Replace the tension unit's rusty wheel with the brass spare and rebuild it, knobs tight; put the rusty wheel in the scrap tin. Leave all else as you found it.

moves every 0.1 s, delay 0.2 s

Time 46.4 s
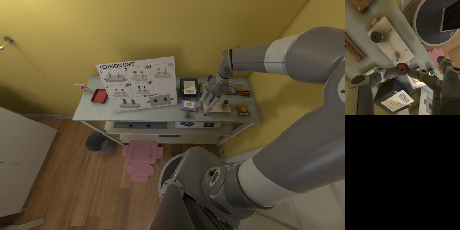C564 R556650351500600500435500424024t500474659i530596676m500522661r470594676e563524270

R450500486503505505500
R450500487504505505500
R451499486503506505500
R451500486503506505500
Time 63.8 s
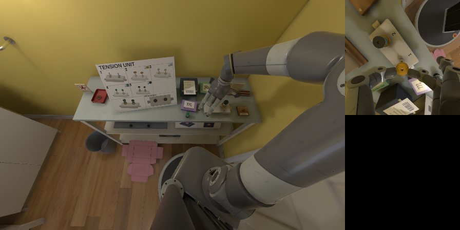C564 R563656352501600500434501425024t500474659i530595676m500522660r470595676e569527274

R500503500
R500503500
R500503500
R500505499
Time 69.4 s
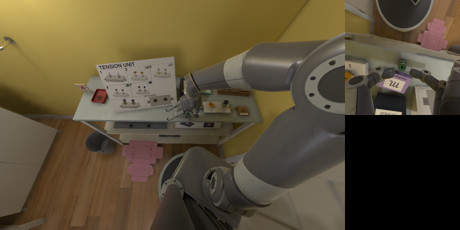C564 R525665336501600500401501486033t500470657i530625657m500527660r470625657e554525274

R500515501t500501500
R500513501
R499510500
R500505499
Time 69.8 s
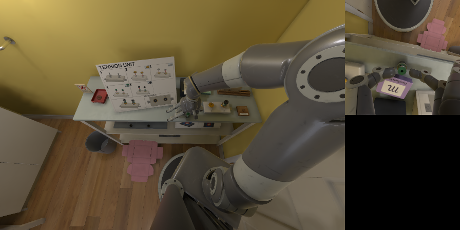C564 R525671336500600499401500486031t500471658i530625657m500526660r470625657e555527280

hold
hold
R500500500t500504500m500496500
Rt500505500m500495500
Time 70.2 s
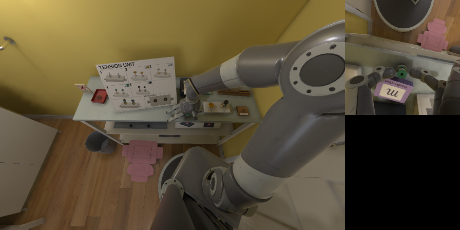C564 R524672336500600499401500486031t500472658i530625657m500526660r470625657e555528281

Rm500495500
Rt500504500m500495500
Rt500503500m500495500
Rt500503500
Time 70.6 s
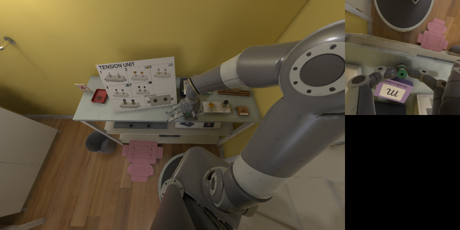C564 R524673336500600500401500486022t500476658i530625657m500521660r470625657e555528281

Rt500501498m500495497
Rt500507495i500496503m500486492r500497503
Rt500513492i500492507m500478486r500493506
Ri500492507m500479488r500491508
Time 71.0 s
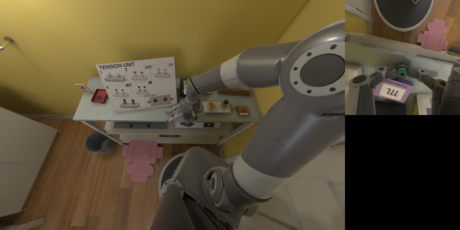C564 R524672336500600500401500486020t500476658i530624658m500519660r470624657e555528281

Ri500492506m500478488r500492507
Ri500492506m500479489r500492506
Rt500513493i500492506m500481490r500492506
R500499500t500512494i500492505m500482491r500494504
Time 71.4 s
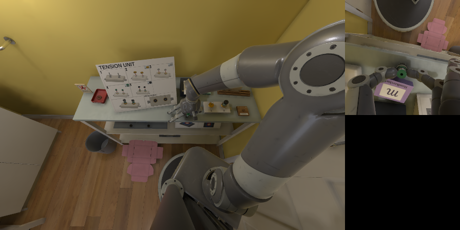C564 R524672336500600500401500486020t500476659i530614666m500519660r470614666e555528281

R500495500t500511494m500483491r500495503
R500487500i500497502m500484492r500498502
R501476500t500510494i500495503m500485492r500496502
R504467502500499500500i500495503m500486493r500495503
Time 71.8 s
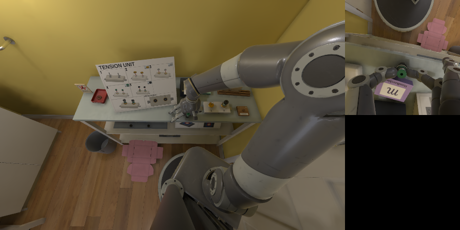C564 R524670336500600500401500486020t500476659i530606671m500519660r470607670e555527278

R509466504500493500500t500510495i500497502
R514470506500486500500i500498501r500495502
R521478509500483500500
R527485512500483500500i500500499r500497501
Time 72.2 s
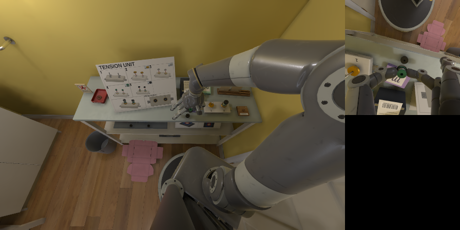C564 R528656338500600500403500475020t500476659i530603673m500519660r470602673e555522267

R531492513499483500500t500509495i500499500m500487493r500495502
R531497513499482500500i500498501r500495502
R531500513500482500500i500495502
R532500513501482499500
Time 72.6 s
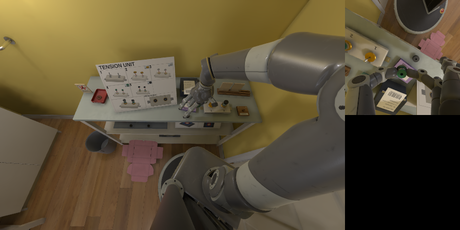C564 R541652343499600499414499450020t500476659i530601674m500519660r470597675e558523267

R532500513501483499500
R531501513500484500500i500497501
R530503512500488500500
R527506511500493500500
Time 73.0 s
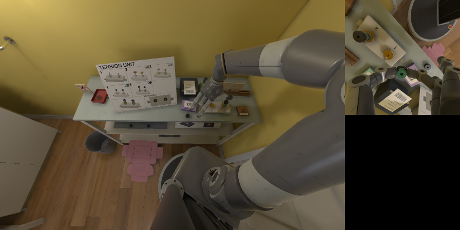C564 R555652349499600500430499429020t500476659i530596676m500519660r470595676e565524270

R518510507e506506510
R508513504e502504509
R501509501e501502505
Re501500501
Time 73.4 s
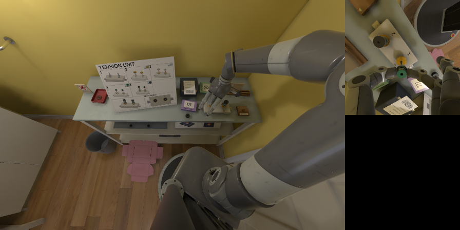C564 R563655352499600499435499424020t500476659i530595676m500519660r470595676e568526273

hold
hold
R500500500
R501501500
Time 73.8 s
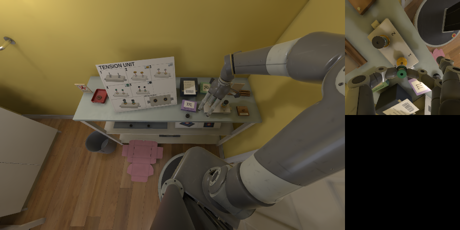C564 R563657352499600500434499424020t500476659i530595676m500519660r470595676e569527275

R501502499
R500502499
R500503500
R500503500
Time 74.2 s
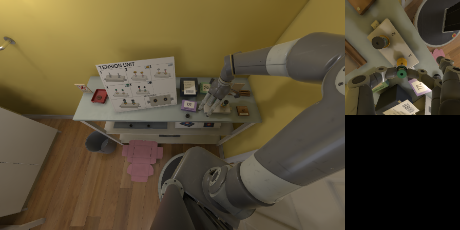C564 R563657352499600500434499425020t500476659i530595676m500519660r470595676e569527275

R500503500
R500504499
R500505500
R500505500
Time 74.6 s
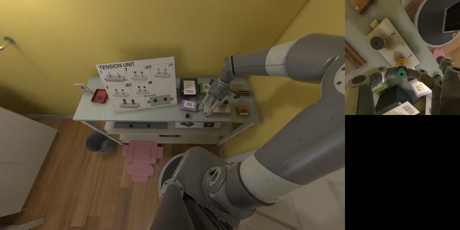C564 R563659352499600500434499425020t500476659i530595676m500519660r470595676e570528276

R500505500
R500506500
R500506500
R500505499
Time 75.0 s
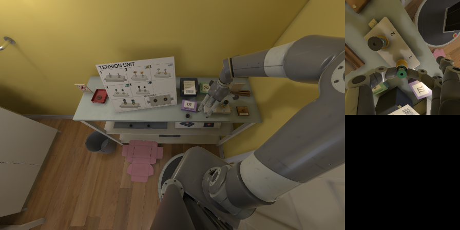C564 R563662352499600500434499425020t500476659i530595676m500519660r470595676e570529278

R500505499
R500506500
R500506500
R500505499
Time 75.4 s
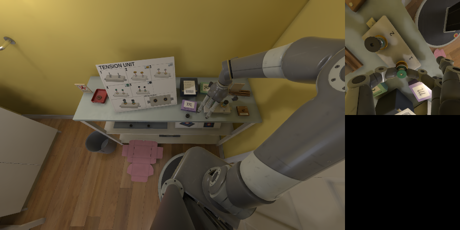C564 R563664352499600500434499424020t500476659i530595676m500519660r470595676e571529279

R500504499
hold
R500501500
hold
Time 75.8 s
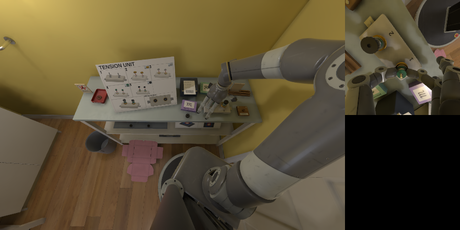C564 R563666352499600500434499425020t500476659i530595676m500519660r470595676e572530280

hold
Rt500506497m500492496
Rt500501500m500498500
Rt500499500m500501500
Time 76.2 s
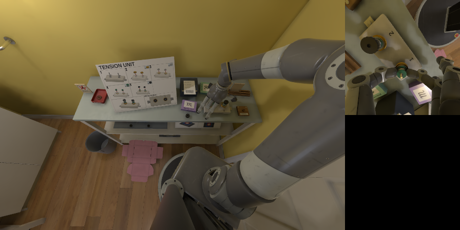C564 R563666352499600500434499425020t500476659i530595676m500519660r470595676e572530280

Rt500497500m500503500
Rt500495500m500504500
Rt500494500i500506497m500507500r500505498
Rt500498500i500517491m500505500r500517491
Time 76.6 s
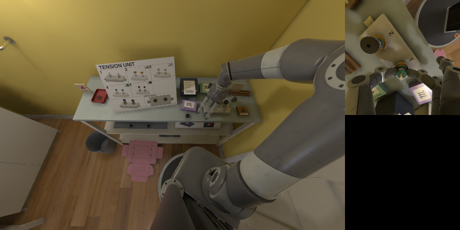C564 R563666352499600500434499425022t500475659i530595676m500520660r470595676e572530280

Rt500500499i500520489r500520489
Ri500519488r500519488
Ri500515489r500514489
R500497500i500510492r500510492
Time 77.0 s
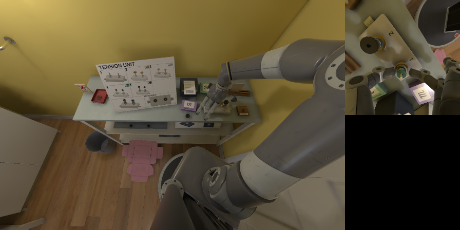C564 R563666352499600500434499425031t500472658i530613666m500526661r470614666e572530280

R500491500i500507494
R500482500r500504497
R499473499
R495471498500502500500
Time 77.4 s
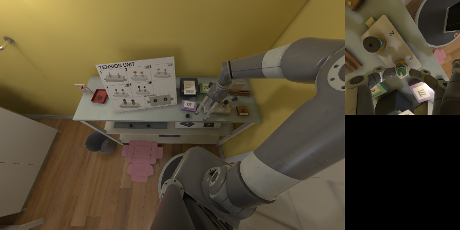C564 R563662352499600500434499425031t500472658i530624658m500526661r470624657e570528278

R485477494500507500500
R477486491500511500500
R470494488500514500500
R466499486499517500500
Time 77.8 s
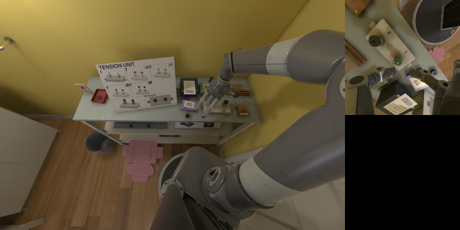C564 R557652350499600500427500431031t500472658i530624657m500526661r470624658e564524270

R465500485499518500500
R465500486500517500500
R466500486500517500500
R466502486500517500500
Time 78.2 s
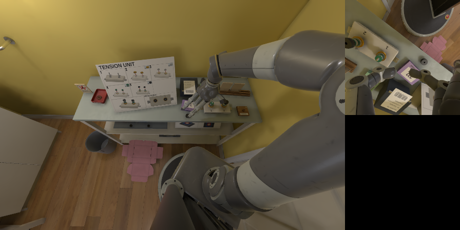C564 R542652343500600500412500453031t500472658i530624657m500526661r470624658e558522266

R467507486499517501500
R471514488499516501500
R480524491500514500500
R488528495500510500500
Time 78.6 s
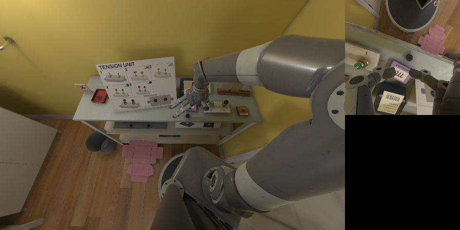C564 R528655338500600500403500477031t500472658i530624657m500526661r470624658e554522267

R495523498
R499516499500501501500
hold
R500501500
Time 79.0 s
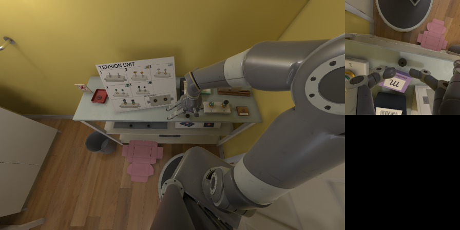C564 R525665336500600499401500486031t500472658i530624657m500526661r470624658e554525275

hold
hold
R500505500t500501500m500499499
R500510500
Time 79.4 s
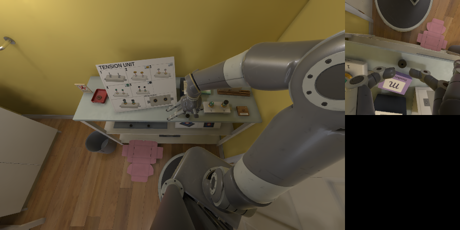C564 R525665336500600500401500486031t500472658i530624657m500526661r470624658e554525275

R500514500
R499515500
R499513499
R500510499
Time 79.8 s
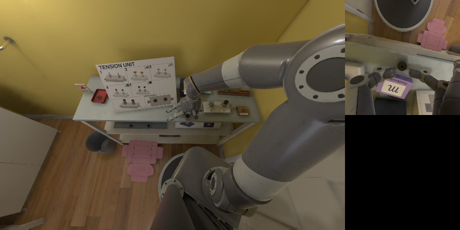C564 R524671336500600500401500486029t500473658i530624657m500525660r470624658e555527280

R500506500
R500502500
hold
Rt500504500m500496500
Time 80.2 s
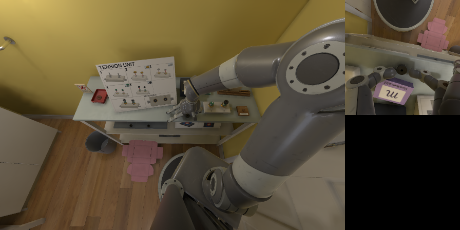C564 R524674336500600500401500486029t500473658i530624657m500525660r470624658e555528282

hold
Rt500504500m500496500
Rt500503500m500495500
Rt500503500
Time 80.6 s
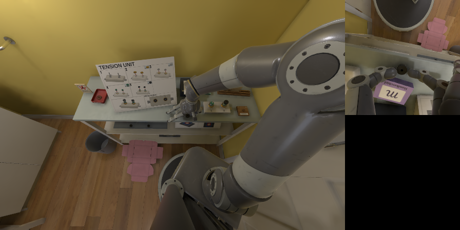C564 R524674336500600500401500486022t500476658i530624657m500522660r470624658e555528282

Rt500503500
Rt500501499m500496498
Rt500507496i500494505m500486493r500497502
Rt500512492i500493506m500478487r500493506
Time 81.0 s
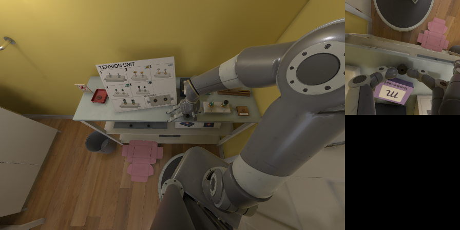C564 R524674336500600500401500486019t500477658i530624657m500520660r470624658e555528282

Rt500513492i500492506r500490508
Rt500514493i500492506m500478488r500492506
Rt500513493i500492506m500479489r500494504
Ri500492505m500480489r500497502
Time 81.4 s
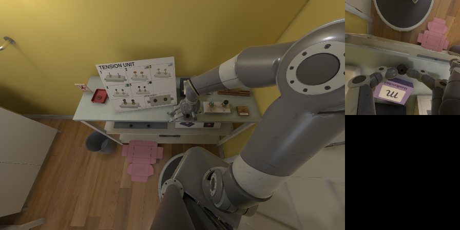C564 R524674336500600500401500486019t500477658i530617663m500519660r470614666e555528282

R500500500t500511494i500492505m500482491
R500495500i500492505m500483491
R501489500t500510494i500492505m500484492r500502498
R501478500i500492505m500485492
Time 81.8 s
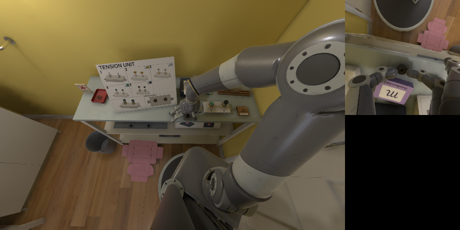C564 R524673336500600500401500486019t500477658i530607670m500519660r470606672e555528281

R503468501500498500500t500509495i500491504m500485493
R509464504500490500500m500486493
R516465507500482500500i500495502
R526472511500476500500
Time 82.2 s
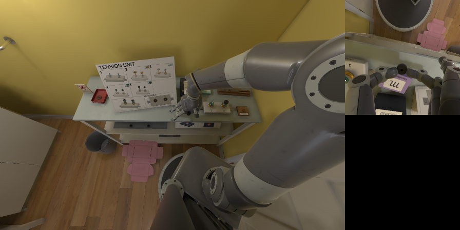C563 R526660337500600500402500480019t500477658i530596675m500519660r470602674e555523271

R534480515500473500500
R540490517499473500500m500487493
R542497518499472500500
R542500518500472500500
